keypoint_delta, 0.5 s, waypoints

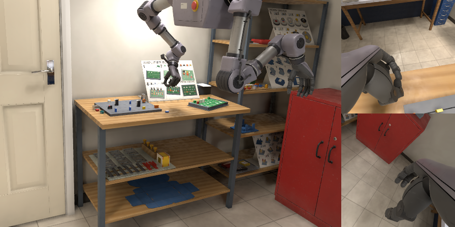R 563 281 1447, -15 98 -15, 85 21 49, 60, tips 15 9 125, 24 84 126, 5 84 125, -14 85 122, -36 84 110. L -4 402 2005, -46 87 -18, -62 -17 76, 0, tips 15 -40 108, 21 -50 109, 5 -44 68, -11 -41 61, -27 -38 55. Base. Camera 564, 2 27 96, 100 -6 0

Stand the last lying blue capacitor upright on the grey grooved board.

R500500501496499498504501502t500500500i500500500m500499500r500501500l500500500 L508583535508507520523510502t500513501i501485501m500500506r500501505l500500504 B500500500
